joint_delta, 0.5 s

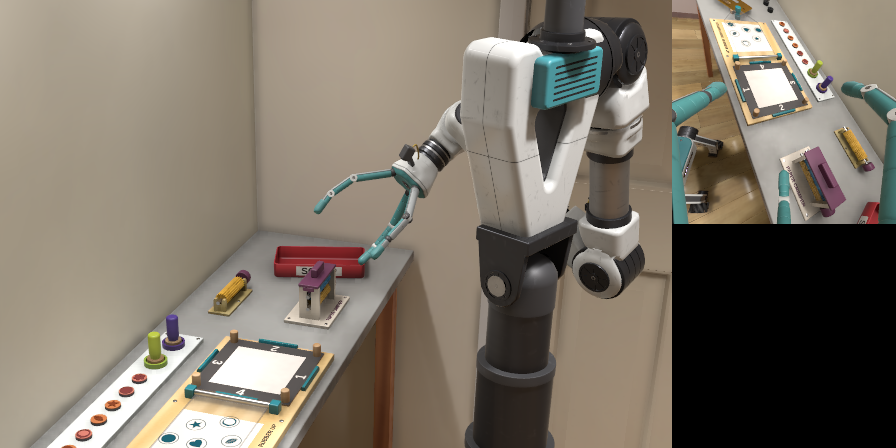R joints -6 12 -1 139 61 -97 54, 391 -42 203, 19 77 -61, 95 -30 -8, 152, tips 0 -82 200, 71 41 200, -71 41 200. Torso joints 490. Base. Camera -744 1155 898, 65 -66 -37, -71 -70 1

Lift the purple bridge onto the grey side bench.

R700607259393350461414459t500522500i481489500m519489500 B500500500
